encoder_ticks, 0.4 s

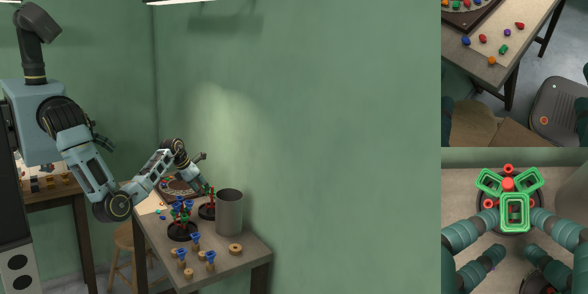R joints 10 25 -17 112 11 -87 122, 520 -246 128, 50 -9 -86, -16 -99 1, 22, tips 19 -19 131, 19 20 131, -19 16 130, -19 -16 130. L joints -34 26 34 122 -88 89 -164, 312 283 156, 27 -76 -59, -93 -37 5, 112, tips 19 66 131, 19 -66 131, -19 -66 131, -19 66 131. Torso joints 830. Base. Camera -127 -1200 741, 57 74 -36, 80 -61 2
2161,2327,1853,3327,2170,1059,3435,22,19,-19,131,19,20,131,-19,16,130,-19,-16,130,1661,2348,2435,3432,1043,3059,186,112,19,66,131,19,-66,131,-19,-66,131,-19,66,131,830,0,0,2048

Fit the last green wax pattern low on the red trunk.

2149,2322,1832,3287,2157,1115,3445,7,19,-17,130,19,16,131,-19,16,130,-19,-16,130,1661,2349,2436,3432,1044,3060,187,112,19,66,131,19,-66,131,-19,-66,131,-19,66,131,829,0,0,2048
